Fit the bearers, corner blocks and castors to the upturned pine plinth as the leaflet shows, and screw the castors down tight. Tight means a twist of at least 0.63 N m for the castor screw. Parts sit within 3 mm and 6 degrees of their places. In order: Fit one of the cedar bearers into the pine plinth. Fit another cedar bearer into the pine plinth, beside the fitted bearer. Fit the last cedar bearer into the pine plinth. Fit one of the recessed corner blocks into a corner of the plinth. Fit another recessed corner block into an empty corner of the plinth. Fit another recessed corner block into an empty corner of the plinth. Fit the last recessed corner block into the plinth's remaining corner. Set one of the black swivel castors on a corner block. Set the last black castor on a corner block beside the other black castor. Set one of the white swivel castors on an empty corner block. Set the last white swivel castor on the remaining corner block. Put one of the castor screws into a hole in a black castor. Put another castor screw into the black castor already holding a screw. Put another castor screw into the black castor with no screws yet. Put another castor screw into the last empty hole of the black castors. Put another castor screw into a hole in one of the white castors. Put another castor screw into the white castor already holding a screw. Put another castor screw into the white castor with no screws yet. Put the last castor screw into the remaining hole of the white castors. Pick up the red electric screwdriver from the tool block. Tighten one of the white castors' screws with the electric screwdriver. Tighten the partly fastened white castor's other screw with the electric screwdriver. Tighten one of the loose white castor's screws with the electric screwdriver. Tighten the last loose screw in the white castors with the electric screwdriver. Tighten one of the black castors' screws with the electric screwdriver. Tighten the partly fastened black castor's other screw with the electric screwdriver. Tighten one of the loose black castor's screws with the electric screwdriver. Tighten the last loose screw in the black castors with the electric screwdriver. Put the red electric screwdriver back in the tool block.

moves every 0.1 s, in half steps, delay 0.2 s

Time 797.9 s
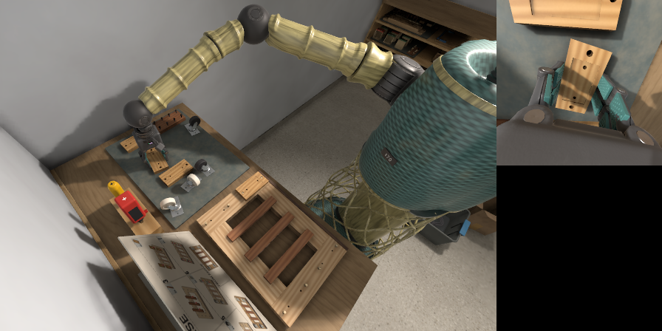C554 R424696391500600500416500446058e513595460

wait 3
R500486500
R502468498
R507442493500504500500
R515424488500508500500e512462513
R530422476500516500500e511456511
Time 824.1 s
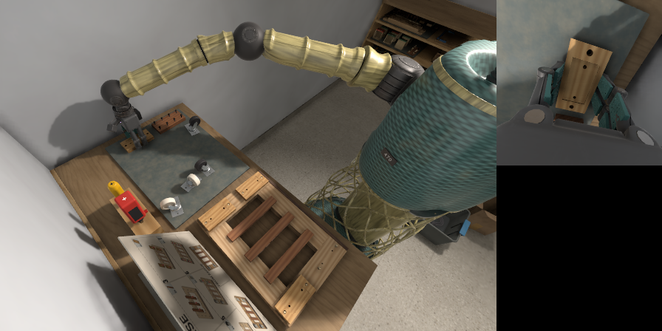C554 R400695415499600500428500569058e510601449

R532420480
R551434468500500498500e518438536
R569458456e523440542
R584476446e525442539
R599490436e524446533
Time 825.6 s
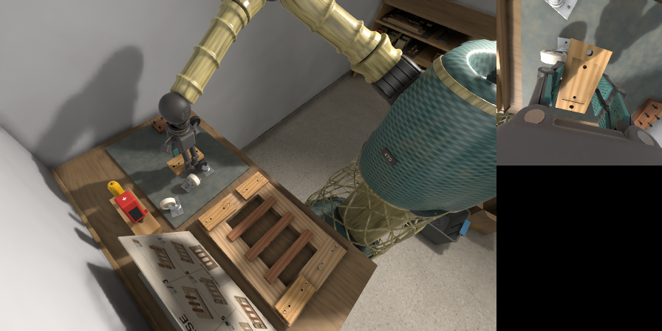C554 R464675374499600501429499570058e525559460

R610498427e507466457
R612498427500500498500e506466449
R612500427e506468443
R612500427e507470437
R611498429e508470433
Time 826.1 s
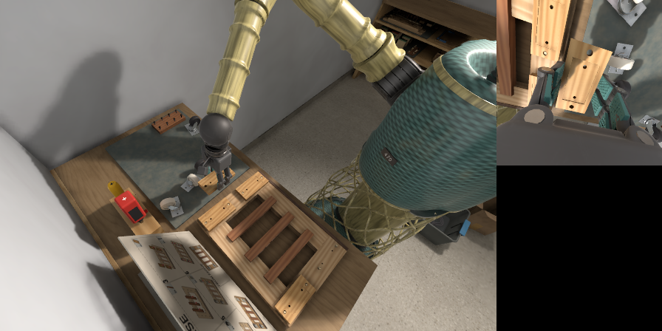C554 R494675355499600500429499571058e527549448

R610498427500502498500e510472426
R610498427e513472422
R612500427e516474416
R612500427e518474413
R611500429e522476411
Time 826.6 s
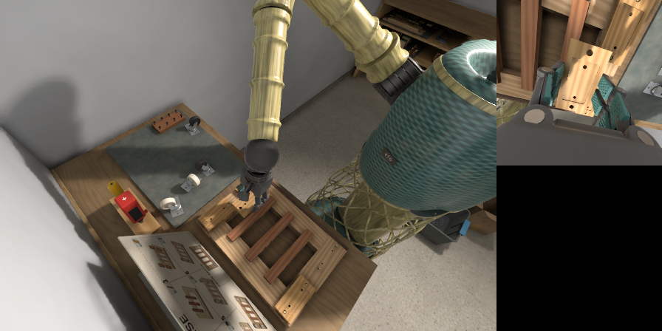C554 R524675336499600500430499571058e531540427

R611498429e526478408
R611498429e528482408
R607498429e532484408
R603500434498502498500e536486409
R594500439e533490420
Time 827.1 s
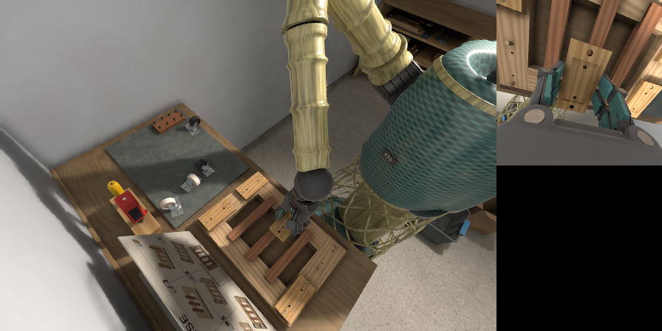C554 R553674317499600501430499571058e539534401

R582502446e530496428
R571506454e529500434
R558516461e523506441
R545524471
R528532483
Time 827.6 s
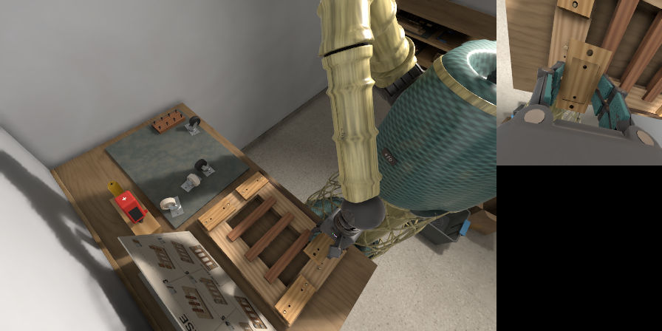C554 R577676302500600500431500572058e548533381

R515534490
R506528495
R502518498
R500512500
R500508502e496508496
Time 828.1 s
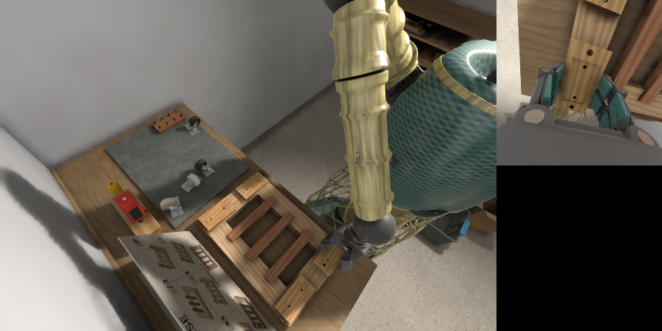C554 R581683299500600500431500572058e550536373

R500506500
hold
hold
R500500500
hold
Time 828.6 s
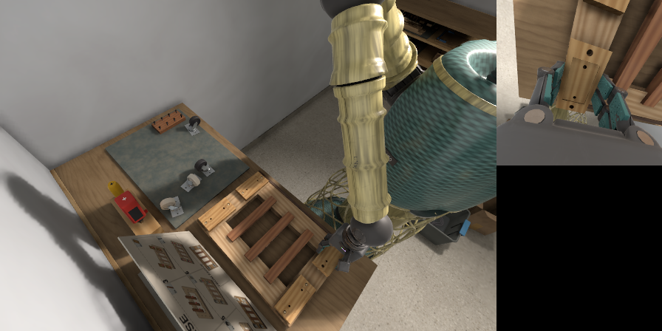C554 R581685299500600500431500572058e549537372

hold
hold
hold
hold
R500500502
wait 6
R500502500502500500500
hold
R500506500504500500500
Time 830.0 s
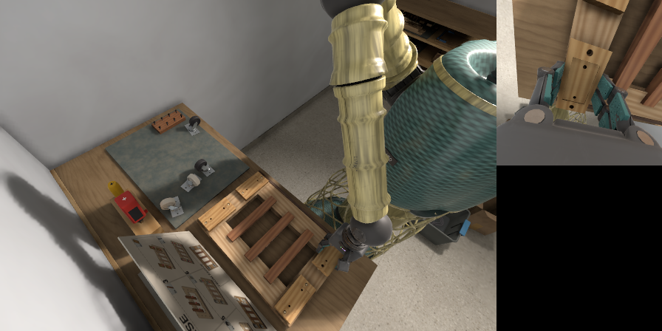C554 R581685300500600500431500572058e549537372

R500508500
R502510500
R502508500
R500508500
R500508500
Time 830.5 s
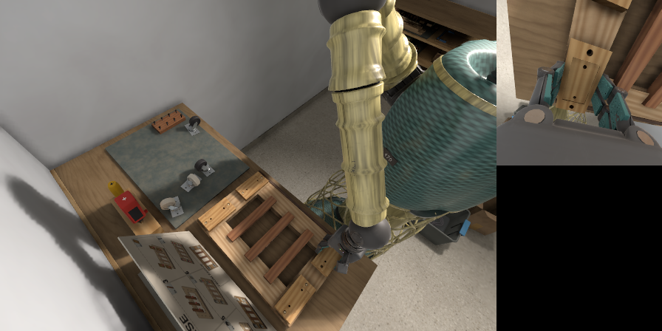C554 R581688299500600502431499572058e549539370

R500510500
R500510500
R500510500
R500508500
R500506500
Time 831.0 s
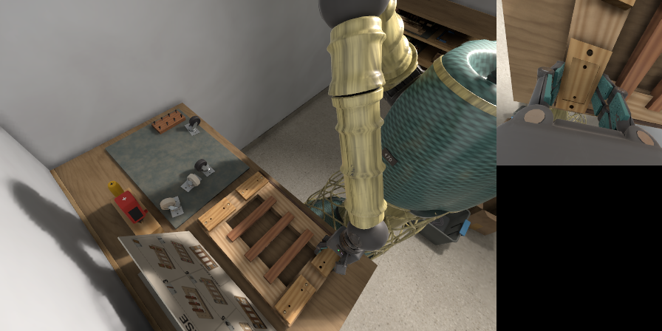C554 R581690299500600502431499572058e549540368

hold
hold
R500502500502500500515
hold
hold
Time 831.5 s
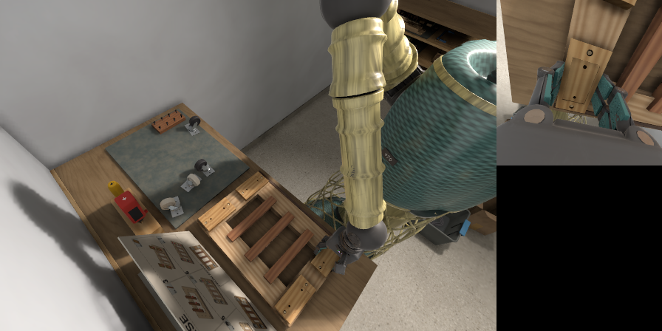C554 R581691300500600501431499572064e550540368

R502500500
R502498500
R500486500
R498472500e495490523
R493458507e490484537
R482452516e488478550
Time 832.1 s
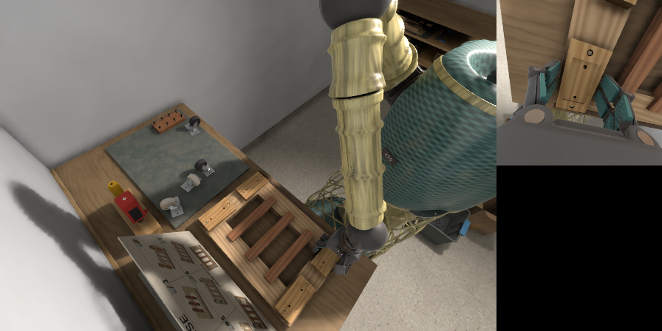C554 R581689299500600502431499572073e549539370

R465462526e482482556
R450480536500500500496e475492561
R433490548e468498570
R420492559500500500496e465500583
R407492569e463502595
